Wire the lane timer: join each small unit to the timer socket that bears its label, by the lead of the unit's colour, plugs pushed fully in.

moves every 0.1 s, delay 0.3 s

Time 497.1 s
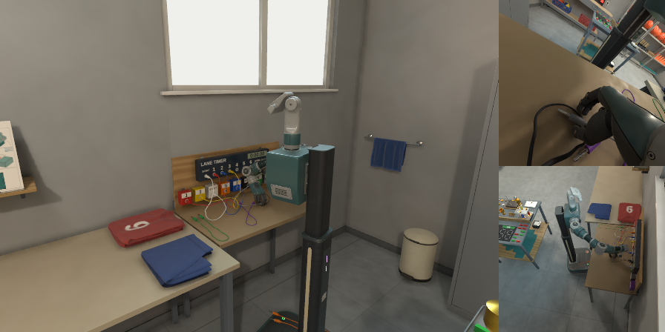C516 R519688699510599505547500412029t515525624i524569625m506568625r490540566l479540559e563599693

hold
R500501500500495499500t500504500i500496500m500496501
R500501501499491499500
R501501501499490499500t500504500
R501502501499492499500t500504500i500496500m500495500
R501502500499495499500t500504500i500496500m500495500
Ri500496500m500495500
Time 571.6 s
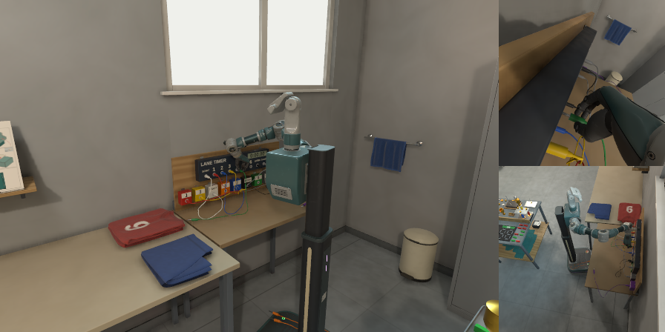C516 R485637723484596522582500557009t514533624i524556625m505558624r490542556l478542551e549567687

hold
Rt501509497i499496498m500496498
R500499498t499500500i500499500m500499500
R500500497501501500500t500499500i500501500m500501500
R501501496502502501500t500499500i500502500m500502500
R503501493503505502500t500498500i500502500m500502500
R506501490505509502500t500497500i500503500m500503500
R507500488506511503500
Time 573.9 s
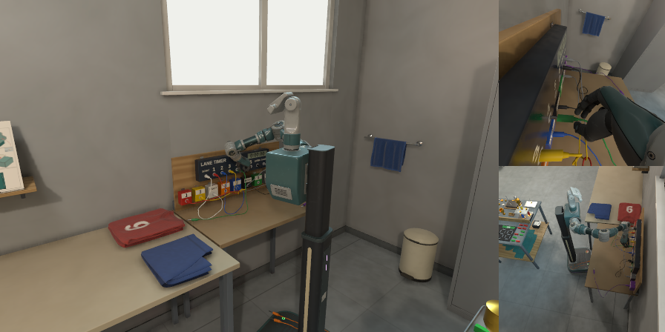C516 R488638718485591539594500534009t515534624i524557626m506559625r490540566l479539559e547568687

R499500500t500501500i500498500m500494500
R498500501m500494500
R496499502m500493499
R494499504t501504499i499498499m500497498
R493499505t501511497i499494498m499495497r500500499l500500499
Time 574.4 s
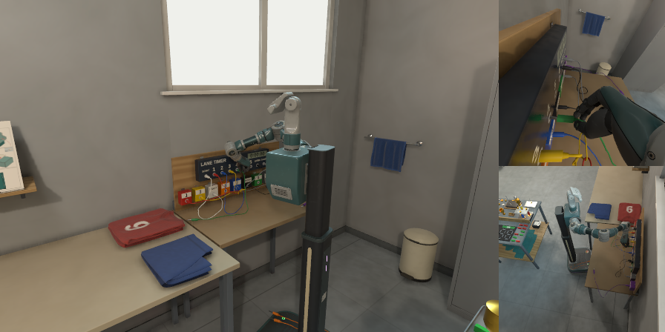C516 R488638718486591539594500534002t514536625i524552626m507554626r490540566l479539559e547568687

R492500506r500500498l500501498
R491500507
R490500508i498494498r500501498
R490500508
R491500507l500500499
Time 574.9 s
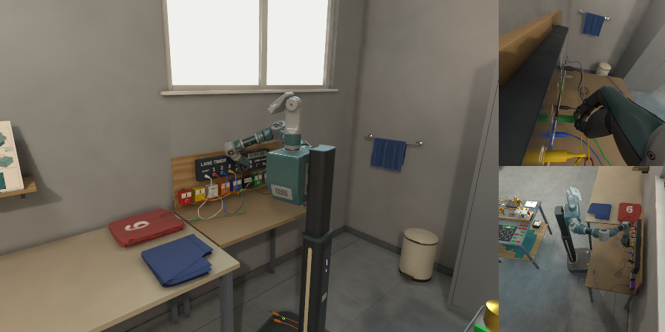C516 R487638720486591539594500534000t514537625i525552626m506552626r490540565l479539558e544569686

R492500505500499501500
R492500505
hold
hold
R497500501t503506498i499495498m500497498
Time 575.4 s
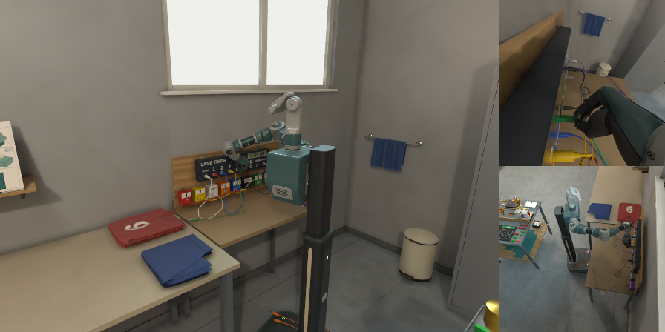C516 R485638721486591539594500534000t513538625i524553626m506552625r490541563l478540557e543569686

R501499498t502499499i500503499m500505499r500499501l501500501
R501499498t502490500i501512501m500513500r500500502l500500502
Rt501488500i501515500m500515500l501499502
R501497497t501488500i501516499m500514500r500500502l500500502
R502495495t500494500i499507499m500506500l500500501
R503492495t500498500i499502499
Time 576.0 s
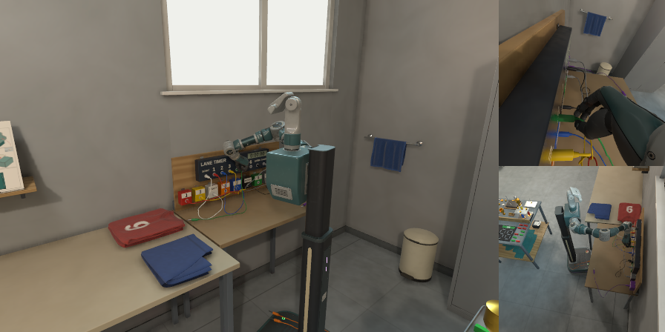C516 R485638721485591539594500535011t515533624i524559626m506560625r490541564l479540558e544569687

R502489494m500499500
R502485493
R503482491i500499500
R506481487499497499500
R509480482498493498500
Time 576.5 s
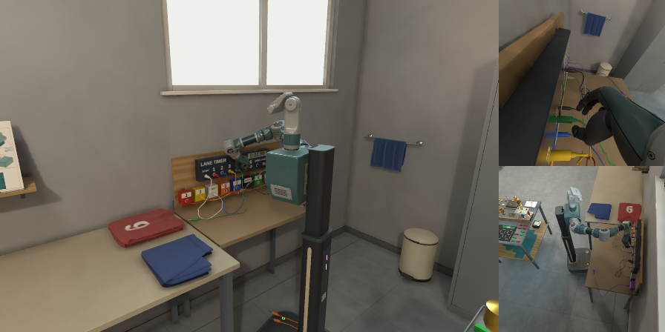C516 R486634720485591539594501535029t515525624i524569625m506569625r490540566l478539559e546566686

R510476473498488498500e518483499
R508472464498486499500e519480497
R502474457497485499500
R494479455497485498500
R485486455497485498500
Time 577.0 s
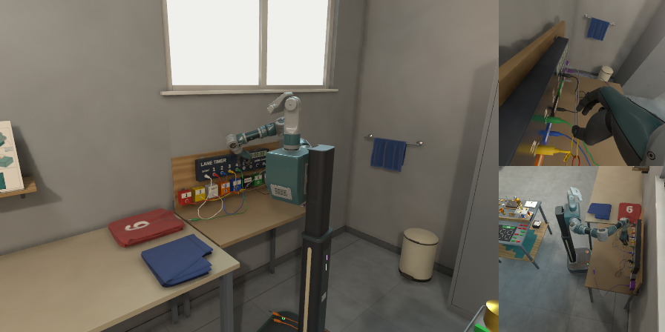C516 R489624710482592535589500546028t515525624i524568625m506569625r490540566l478539559e554558686

R478491455498484498500e482489491
R474498457498484498500e476482485
R471502459498485498500e472484483
R469507462498485498500e470494485
R467511464497485498500e469502488
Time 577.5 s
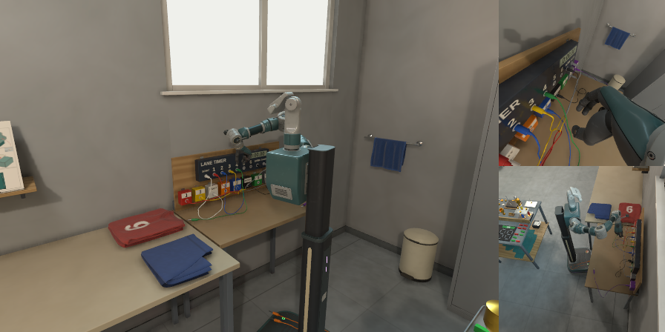C516 R483616687477594525573500569028t515525624i524568625m506569625r490540566l478539559e549551681

R466514466498484498500
R465517467498484498500
R465520469498484498500
R466522471498485498500
R467525472499485498500
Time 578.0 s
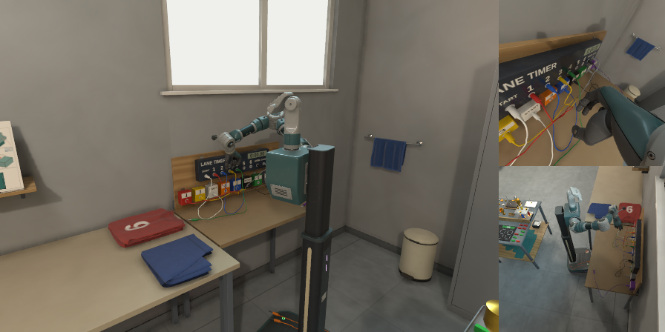C516 R466621668475596515551499586028t515525624i524568625m506569625r490540566l478539559e532551673

R467528473499485498500
R468530475499484498500e473524489
R469532477499484498500
R471535479499484498500
R473537480500485498500
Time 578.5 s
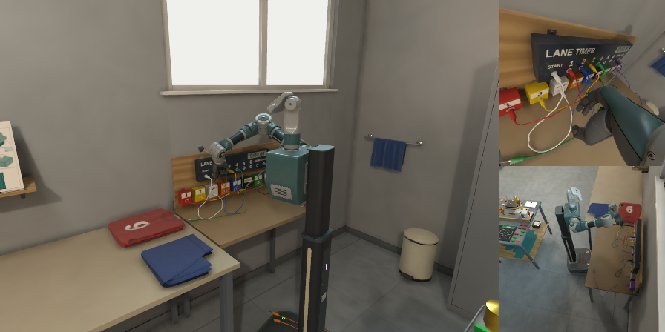C516 R448634654477597506526500597028t515525624i524568625m506569625r490540566l478539559e516560666

R476540481500485498500
R479540483500485498500e483530490
R484535487500487498500e488530494
R489527491500489499500e492523496
R495515495e496510497
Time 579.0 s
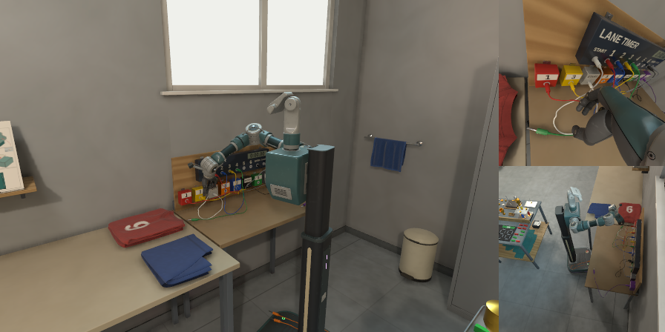C516 R434654643481598499498500600028t515525624i524568625m506569625r490540566l478539559e505573660

Re499502499
hold
R501499499500500500500
hold
hold
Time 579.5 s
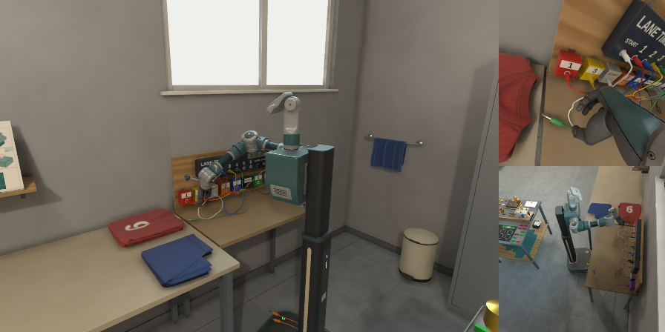C516 R430663640483598497486500599028t515525624i524568625m506569625r490540566l478539559e503579658

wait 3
R500500500
hold
hold
R501499499
hold
R497504499t500503500m500499500e499508500
